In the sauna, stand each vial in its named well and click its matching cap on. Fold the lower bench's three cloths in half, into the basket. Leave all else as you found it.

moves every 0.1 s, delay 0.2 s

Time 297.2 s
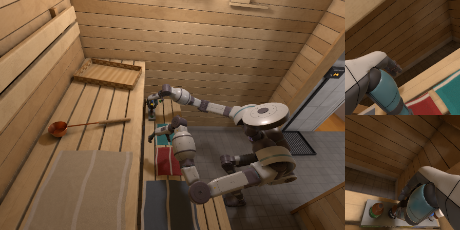C544 R482781557500600500403500526016t522540653i530577654m506578654e610775570 L505767450499600500600501504119t522514652i530370654m506370654e563741343

R500506500
R500507500
R500507500
R500507500
R500507500
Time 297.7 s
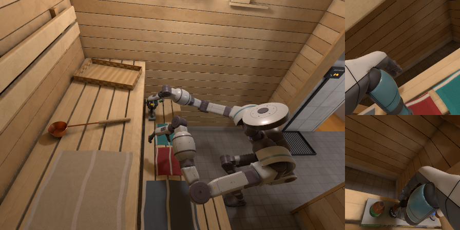C544 R482784557500600500403500526016t522540653i530577654m506578654e611777570 L505767450499600500600501504119t522514652i530370654m506370654e563741343

R500506500
R500504500
Rt501509498i500493498
Rt501510497
Rt501512496i500492497m500497499
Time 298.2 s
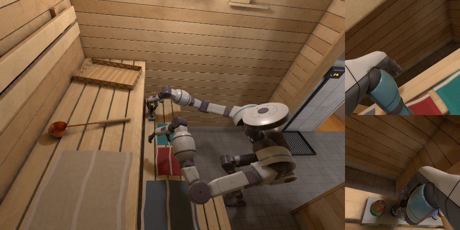C544 R482786557499600500403499526016t522541652i530577654m506578654e612777570 L505767450499600500600501504119t522514652i530370654m506370654e563741343

Rt501512497
Rt501515496i499490497m501495499
Rt502523492i499484495m501493498
Rt502525491i499483494m501492497
R500504500
Rt503525491
R500505500
R500507500
R500508500
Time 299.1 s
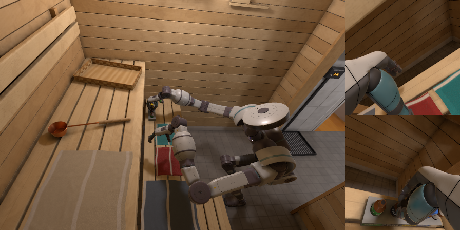C544 R482786557499600500403499526014t521542652i530576654m506577654e612778570 L505767450499600500600501504119t522514652i530370654m506370654e563741343

R500509500
R500510500
R500512500
R500513500
R500514500
R500515500
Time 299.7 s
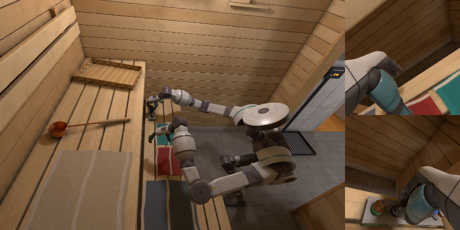C544 R482786557498600500403498526014t521542652i530576654m506577653e613778570 L506767450499600500600501504119t522514652i530370654m506370654e563741343

R500516500
R500517500
R500517500
R500518500
R500518500
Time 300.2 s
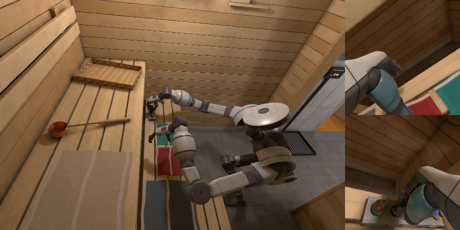C544 R482787557498600500403498526014t521542652i530576654m506577653e613778570 L506767450499600500600501504119t522514652i530370654m506370654e563741343

hold
hold
R500512500t503522492i500486495m500493498
R500508500t502520493i500487496m500494498
R500503500t502518495i499488497m500494499
R500499500t502517495i499489497m501495499
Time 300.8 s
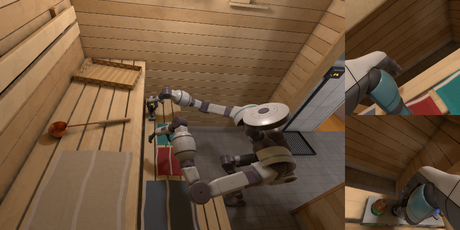C544 R482787557499600500403499526014t521542652i531575654m505577653e613779569 L505767450499600500600501504119t522514652i530370654m506370654e563741343

R500497500t502516495i499489497
R500497500t502516495
R500497500t502515495i499490497
hold
Rt502514496m500495498
